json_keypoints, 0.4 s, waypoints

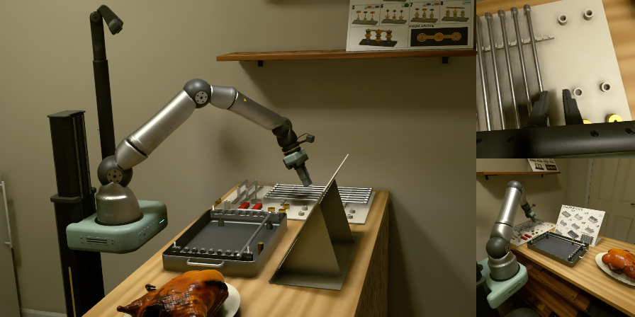R 616 367 98, 42 -5 -91, -11 -99 0, 20. Base. Camera 1052 -1712 690, -31 92 -23, 95 31 -4
{"arm": {"points": [566.0, 373.2, 206.9, 618.6, 387.0, 98.1, 614.2, 347.4, 98.3]}, "base": [0.0, 0.0, 0.000]}

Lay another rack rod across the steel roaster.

{"arm": {"points": [569.8, 397.7, 205.2, 621.2, 417.1, 96.7, 620.8, 377.3, 96.6]}, "base": [0.0, -0.1, 0.000]}
